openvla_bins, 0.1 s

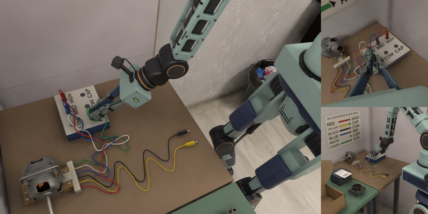R -186 11 762, -78 44 44, -10 -79 61, 12. Base. Camera 705, 10 -60 -79

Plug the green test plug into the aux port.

128 130 130 128 128 128 0 128 128 128
